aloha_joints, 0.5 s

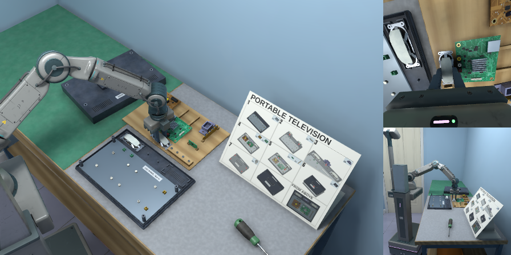R joints 72 58 -40 78 41 58 -130, 6 -613 34, 1 -1 -100, 17 -99 1, 26. Torso joints 545. Base. Camera -960 -157 1286, 56 -35 -75, -53 -85 -1
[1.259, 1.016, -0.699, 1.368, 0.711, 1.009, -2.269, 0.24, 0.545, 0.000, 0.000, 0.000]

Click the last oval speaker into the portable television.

[1.271, 0.957, -0.723, 1.367, 0.676, 1.062, -2.289, 0.00, 0.545, 0.000, 0.000, 0.000]
